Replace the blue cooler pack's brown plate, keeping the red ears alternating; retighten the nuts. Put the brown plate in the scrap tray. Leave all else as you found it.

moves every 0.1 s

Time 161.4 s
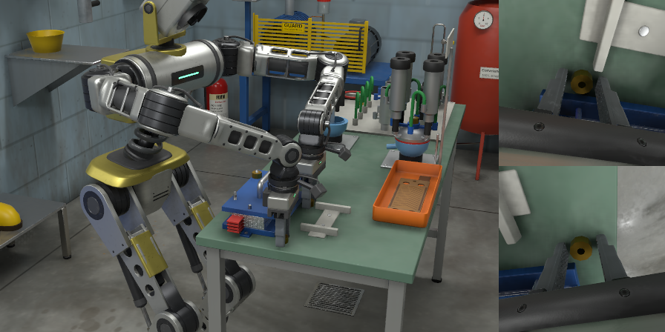C522 R518686596500600500474500403036e458602570 L537686646500600501461500408036e555614714

hold
hold
R500500500500500500464 L500500500499500500464
hold
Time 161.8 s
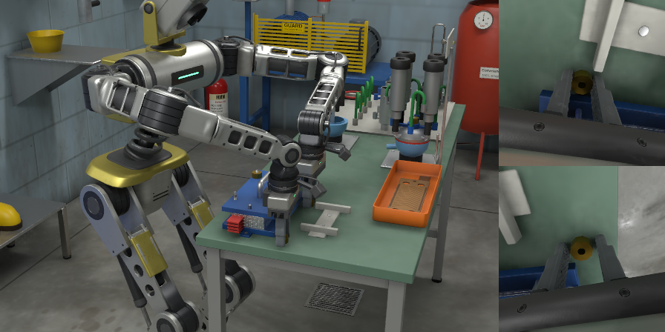C522 R518686596500600500474500403024e458602570 L537686646500600500461500408024e555614714

hold
hold
R500497500 L500497500
R500492500 L500492500
R500484500 L500484500
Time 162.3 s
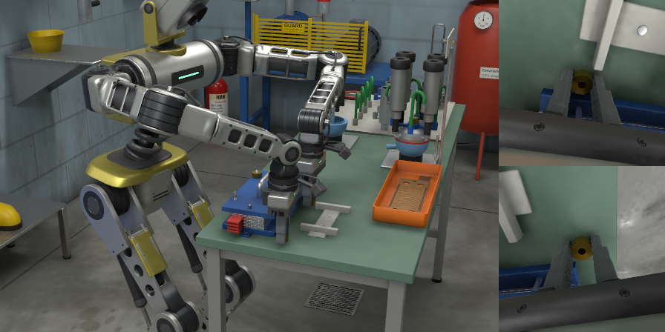C522 R518685596500600500474500403024e457601570 L537685646500600500461500408024e555613714

R500474500 L500474500
R500467500 L500468500
R499465500 L500465500
R500465500500487500500 L500470500501488500500
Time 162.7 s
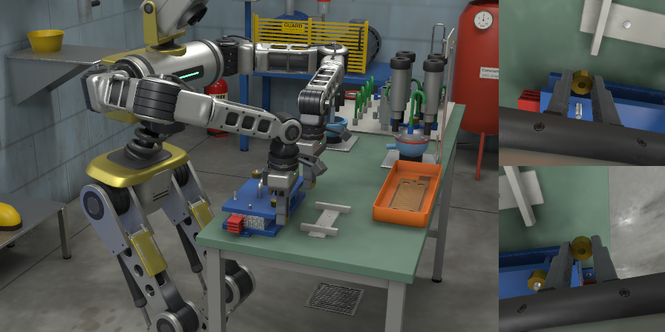C522 R518673596500600500474500403024e455595569 L537674646500600499461499408024e556608716

R500467500500465500500e498492500 L500480500501467500500e500487499
R498472502500451500500e495489500 L500487500500453500500e500490500
R493479506500446500500e494490499 L500489500500449500500e500494501
R488486512500445500500e493495497 L500489500500448500500e500495500
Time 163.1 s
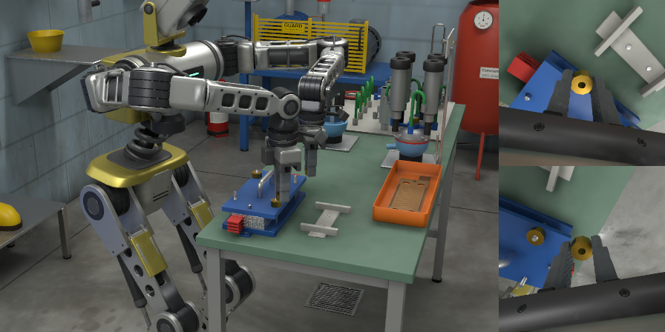C522 R517659597500600500539500408024e452590569 L537664647500600500523500403024e556603716

R483494517500446500500e492499496 L500489500500448500500e500494500
R479499521501446500500e492501496 L499489500500448500500e500494500
R478500522501446501500 L499489500500448500500e500495501
R478499522500446500500 L498491500500449500500e500495501
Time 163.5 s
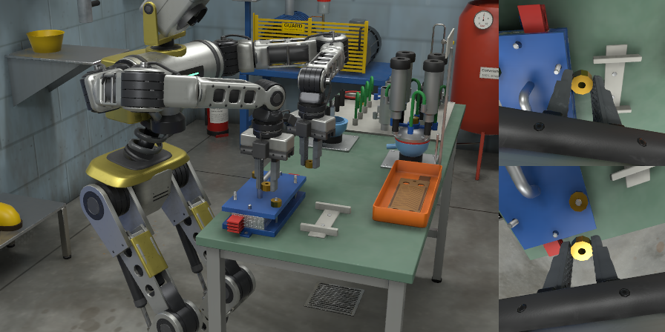C522 R508657606500600500594500467024e449590567 L537659646500600500586500448024e556601716

R478500522500446500500 L496494502500449500500e499493499
R478501522500446501500 L493496502500448500500
R478500522500446501500 L491498502500448500500
R479500521501448500500 L489500503500448500500
